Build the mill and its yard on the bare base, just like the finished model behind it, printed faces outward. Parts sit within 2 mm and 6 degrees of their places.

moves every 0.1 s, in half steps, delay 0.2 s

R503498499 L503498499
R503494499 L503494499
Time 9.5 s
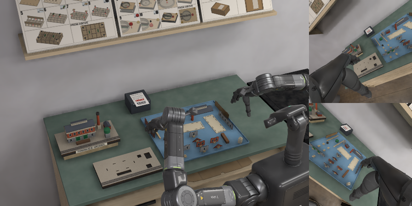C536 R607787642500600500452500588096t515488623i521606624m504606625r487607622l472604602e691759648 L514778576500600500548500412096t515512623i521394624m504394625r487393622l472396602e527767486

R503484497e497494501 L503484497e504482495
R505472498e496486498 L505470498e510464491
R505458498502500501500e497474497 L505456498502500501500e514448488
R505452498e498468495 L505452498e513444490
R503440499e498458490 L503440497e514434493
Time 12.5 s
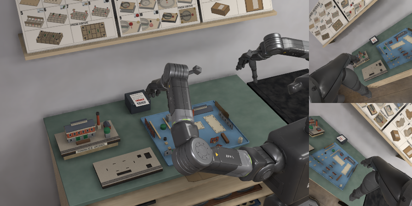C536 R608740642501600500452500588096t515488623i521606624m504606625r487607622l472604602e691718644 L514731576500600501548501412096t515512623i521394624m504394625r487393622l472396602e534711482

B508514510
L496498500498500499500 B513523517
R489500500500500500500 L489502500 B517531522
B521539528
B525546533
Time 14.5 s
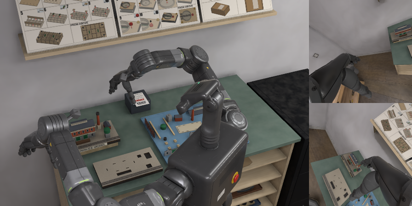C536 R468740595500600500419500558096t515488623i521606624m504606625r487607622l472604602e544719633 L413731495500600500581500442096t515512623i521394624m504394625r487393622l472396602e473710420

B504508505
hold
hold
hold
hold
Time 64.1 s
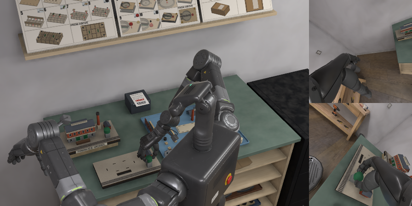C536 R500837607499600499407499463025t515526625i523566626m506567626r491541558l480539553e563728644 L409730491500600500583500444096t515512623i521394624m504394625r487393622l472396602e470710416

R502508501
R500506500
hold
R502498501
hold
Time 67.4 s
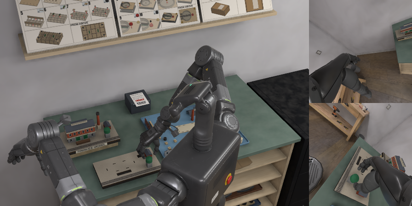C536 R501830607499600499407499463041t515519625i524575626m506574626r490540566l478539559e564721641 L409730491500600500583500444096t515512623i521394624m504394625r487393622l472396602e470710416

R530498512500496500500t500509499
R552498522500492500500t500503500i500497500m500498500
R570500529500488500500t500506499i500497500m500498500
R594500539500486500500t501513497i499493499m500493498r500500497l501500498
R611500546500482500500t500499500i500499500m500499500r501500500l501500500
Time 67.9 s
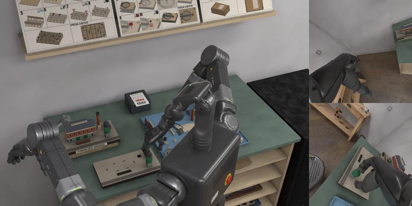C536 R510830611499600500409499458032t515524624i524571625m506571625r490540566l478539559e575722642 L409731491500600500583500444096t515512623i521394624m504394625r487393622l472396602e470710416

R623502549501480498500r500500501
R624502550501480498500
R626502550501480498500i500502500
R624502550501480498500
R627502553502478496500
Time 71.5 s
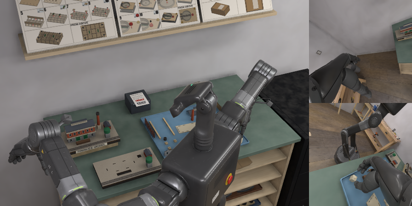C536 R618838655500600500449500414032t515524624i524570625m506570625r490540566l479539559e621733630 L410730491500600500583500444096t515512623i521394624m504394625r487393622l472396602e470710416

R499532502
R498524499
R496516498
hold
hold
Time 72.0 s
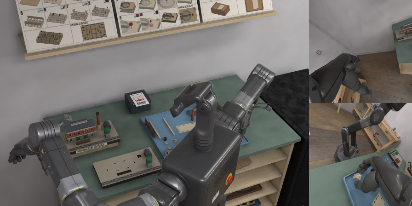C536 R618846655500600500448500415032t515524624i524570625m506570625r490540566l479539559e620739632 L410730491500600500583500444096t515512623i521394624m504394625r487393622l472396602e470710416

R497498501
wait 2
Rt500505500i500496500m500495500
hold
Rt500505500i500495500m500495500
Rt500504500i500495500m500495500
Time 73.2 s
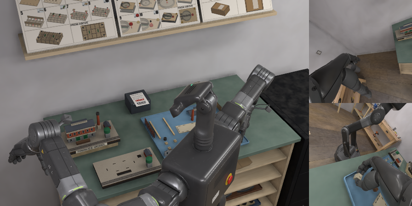C536 R618847655500600500448500414016t515531625i524562626m506561626r490540566l479539559e620739632 L410730491500600500583500444096t515512623i521394624m504394625r487393622l472396602e470710416

Rt501510497i499497499m500497498r500500497l500500497
R498496499i499497499
R498492499i499496499m500495498r500500497
R498484499i499495498r500500497l501501498
R497474501l501501498
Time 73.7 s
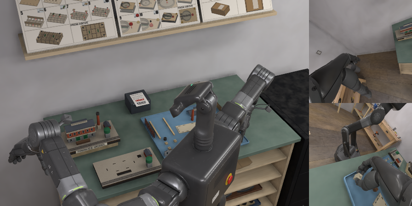C536 R618847655500600500448500414014t515532624i524562626m506561625r490540563l479539557e620739632 L410730491500600500583500444096t515512623i521394624m504394625r487393622l472396602e470710416

R497468501r500500497l501501498
R496466498r500501497l500500498
R496474498
R498486499498500499500i500496499r500501497l500500498
R497494501
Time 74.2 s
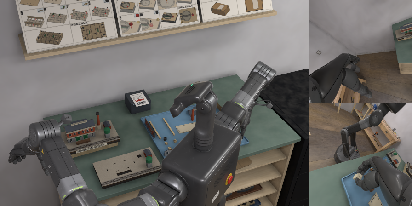C536 R618840655500600501448500414014t515532624i523561625m506560625r490541559l479540554e621733630 L410730491500600500583500444096t515512623i521394624m504394625r487393622l472396602e470710416

hold
Rr500501499l500501499
Rr500501499l501499501
R498498499l501499501
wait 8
R484496498500496500500
R468494493500492500500
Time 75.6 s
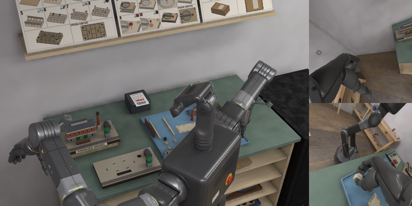C536 R618840655500600500448500414014t515532624i524561625m506560625r490542557l479540553e620733630 L410730491500600500583500444096t515512623i521394624m504394625r487393622l472396602e470710416

R446490488500488500500
R427488483500486500500
R403486477500480500500
R385482474500474500500
R373480471500472500500
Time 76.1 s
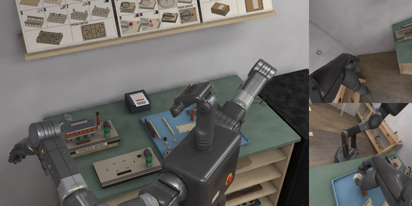C536 R606838652500600500456500410014t515532624i524561625m506560625r490542557l479540553e619730630 L410730491500600500583500444096t515512623i521394624m504394625r487393622l472396602e470710416

R369480471499472502500e496520509
R370484470499472502500
R367484471499470502500
R368488469499470502500
R368490469499472502500
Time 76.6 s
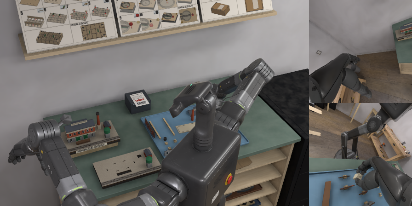C536 R574834645499600500480500402014t515532624i524561625m506560625r490542557l479540553e617737633 L410730491500600500583500444096t515512623i521394624m504394625r487393622l472396602e470710416

R367490471499472502500
R369490471500472500500e429686514
R368492473500472500500
R367492471500470500500e368608515
R364492467500470500500e360560520
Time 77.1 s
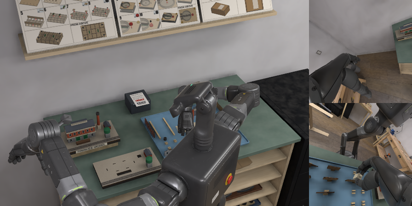C536 R542831637499600499505499400014t515532624i524561625m506560625r490542557l479540553e604777638 L410730491500600500583500444096t515512623i521394624m504394625r487393622l472396602e470710416

R368490469502470501500e358514523
R370490470501472503500e360488520
R374490469499472502500e363470512
R386496472499474502500e371464503
R403506479501478503500e388474493
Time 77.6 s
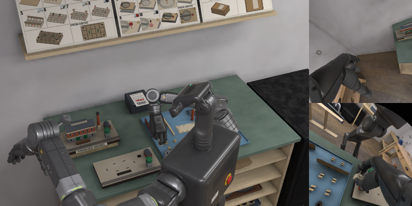C536 R508829629499600498531499405014t515532624i524561625m506560625r490542557l479540553e568782642 L409730491500600500583500444096t515512623i521394624m504394625r487393622l472396602e470710416

R431526484501484503500e417492485
R457544489500490500500e446514480
R483548495e472518484
R498542499
R504530502501500503500
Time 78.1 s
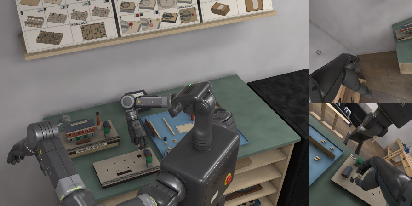C536 R488836625500600498545498411014t515532624i524561625m506560625r490542557l479540553e548781639 L409731491500600500583500444096t515512623i521394624m504394625r487393622l472396602e470710416

R502522501
hold
hold
hold
hold
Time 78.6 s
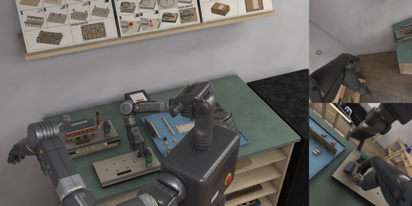C536 R488842625499600498545499411014t515532624i524561625m506560625r490542557l479540553e548783638 L409731491500600500583500444096t515512623i521394624m504394625r487393622l472396602e470710416

hold
hold
R504498500
R506500500
R506500500
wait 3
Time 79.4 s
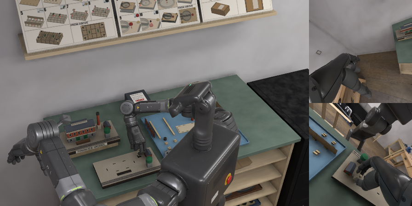C536 R489842625499600498545499411014t515532624i524561625m506560625r490542557l479540553e549783638 L409731491500600500583500444096t515512623i521394624m504394625r487393622l472396602e470710416

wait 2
R501500498500498500500
R500504496
R500506494500496500500
R500506494
R502504496
R501502498
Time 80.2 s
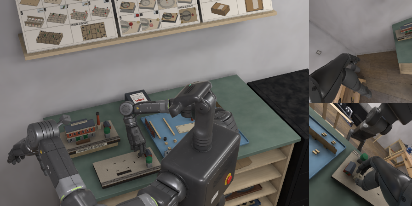C536 R488843624499600498547499412014t515532624i524561625m506560625r490542557l479540553e548783638 L409731491500600500583500444096t515512623i521394624m504394625r487393622l472396602e470710416

R503502499
R503504499
hold
R503506499
R503508499
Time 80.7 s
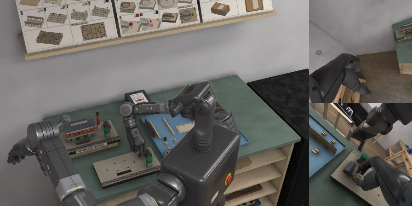C536 R488843624499600498547499412014t516532624i524561625m506560625r490542557l479540553e548783638 L409730491500600500583500444096t515512623i521394624m504394625r487393622l472396602e470710416

R503510499
R502498501
hold
hold
hold
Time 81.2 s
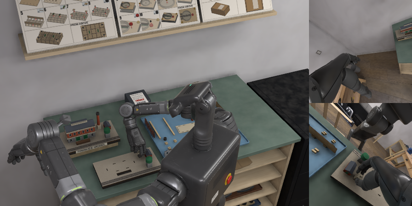C536 R488844624499600498547499412014t516532624i524561625m506560625r490542557l479540553e548783637 L409731491500600500583500444096t515512623i521394624m504394625r487393622l472396602e470710416

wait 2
R503496499
R503492499
R502490501
R501490503
R504494506
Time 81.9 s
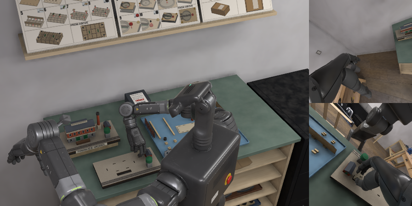C536 R488843623499600498547499412014t516532624i524561625m506560625r490542557l479540553e548783638 L409731491500600500583500444096t515512623i521394624m504394625r487393622l472396602e470710416

R504496510
R505498509
R503500503
hold
R502500501
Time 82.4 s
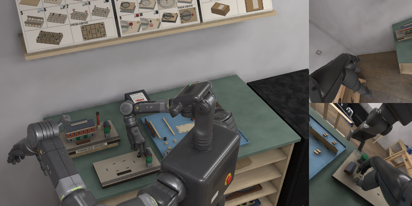C536 R489842625499600498547499412014t516532624i524561625m506560625r490542557l479540553e548783638 L409731491500600500583500444096t515512623i521394624m504394625r487393622l472396602e470710416

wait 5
R503500499499498502500
R502504496499494502500
R502506494499494502500
R500504496
R501502498
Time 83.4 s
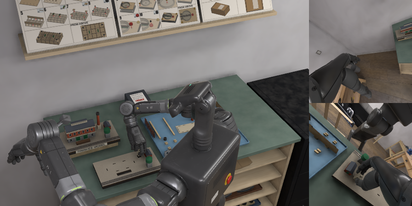C536 R489843624498600498549499413014t516532624i524561625m506560625r490542557l479540553e548783638 L409731491500600500583500444096t515512623i521394624m504394625r487393622l472396602e470710416

R501502498
R503504499
hold
R502502501
R502504501
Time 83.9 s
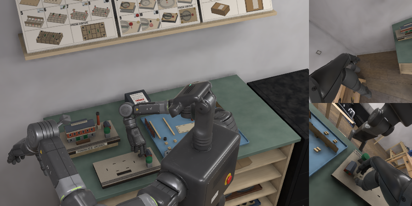C536 R488844624498600498550499413014t516532624i524561625m506560625r490542557l479540553e548784637 L409731491500600500583500444096t515512623i521394624m504394625r487393622l472396602e470710416

R503506499
R503504499
hold
R502500501
hold
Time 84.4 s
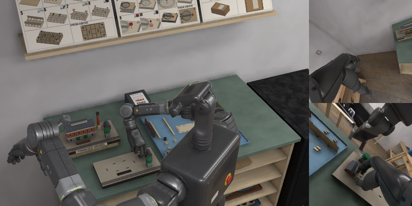C536 R489845624498600498550499413014t516532624i524561625m506560625r490542557l479540553e548784637 L409731491500600500583500444096t515512623i521394624m504394625r487393622l472396602e470710416

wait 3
Rt500504499i500498499m500498499
Rt500499500i500499500m500499500
Ri500501500m500501500
Rt500498500i500502500m500502500
Rt500498500i500503500m500503500
Rt500497500i500503500m500503500
Rt500495500i500506500m500507500r500499502l500500502
Rr500499506l500500503
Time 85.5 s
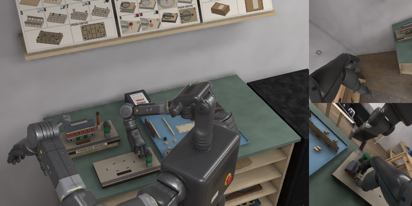C536 R489846624498600498550499413019t515529624i524564625m506562625r490542557l479540553e548784637 L409731491500600500583500444096t515512623i521394624m504394625r487393622l472396602e470710416

Rm500505500
hold
R502490501r500500502l500500502
R503476499i499500500r500500502
R504454502500502500500
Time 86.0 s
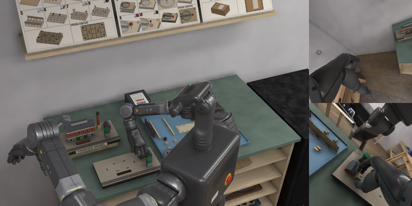C536 R489845624498600498550499413029t515525624i524569625m506569625r490541563l479540556e548784637 L409731491500600500583500444096t515512623i521394624m504394625r487393622l472396602e470710416

R509434504500504500500r500500502l500500502
R531434513500514500500r500500502
R564454522500528500500
R596480534500542500500l501500501
R615496541498552499500
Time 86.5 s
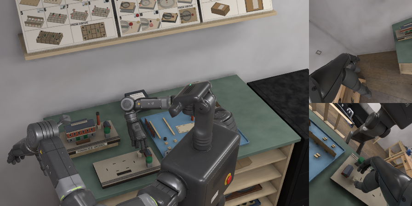C536 R492833625498600498544499410030t515524624i523569625m506569625r490541566l478539559e557779642 L409731491500600500583500444096t515512623i521394624m504394625r487393622l472396602e470710416

R628502547498558499500
R632504548498560499500
R633504549500562500500
R632504548501562498500
R630504547501562498500
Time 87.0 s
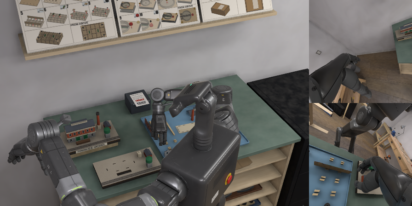C536 R522833636498600499498499400030t515524624i523569625m506569625r490541566l479539559e596769643 L410730491500600500583500444096t515512623i521394624m504394625r487393622l472396602e470710416

R632504548498562499500
R632504548498560499500
R631504550501562498500
R631506550501562498500e552424454
R631506550500562500500e542442457
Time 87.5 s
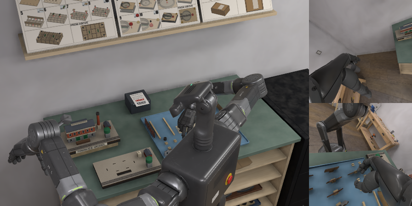C536 R556834649498600500446499416030t515524624i523569625m506569625r490541566l479539559e622746632 L410730491500600500583500444096t515512623i521394624m504394625r487393622l472396602e470710416

R623506547500558500500
R618504545499556497500
R600510540499548497500
R582516532500540500500
R554524520500526500500
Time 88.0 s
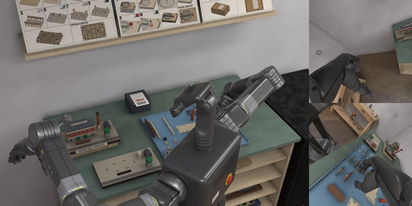C536 R588835661499600500411500454030t515524624i523569625m506569625r490541566l479539559e629735623 L410730491500600500583500444096t515512623i521394624m504394625r487393622l472396602e470710416

R526528511501512498500
R505524504501504498500
R497512501
hold
hold
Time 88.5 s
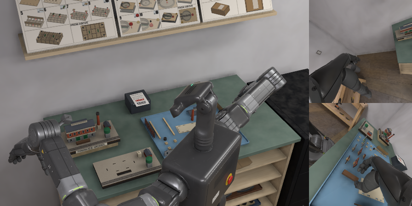C536 R598842665500600500405500469030t515524624i523569625m506569625r490541566l479539559e629738624 L410730491500600500583500444096t515512623i521394624m504394625r487393622l472396602e470710416

hold
hold
R496498498
R492498499
hold
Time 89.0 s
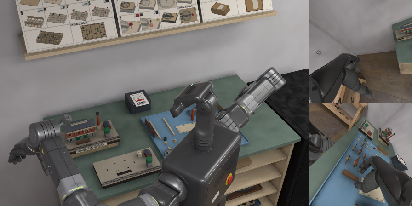C536 R598842664500600501405500469030t515524624i523569625m506569625r490541566l479539559e629738624 L410730491500600500583500444096t515512623i521394624m504394625r487393622l472396602e470710416

hold
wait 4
R498512499
R498528499498502499500
R497534501
R499530502
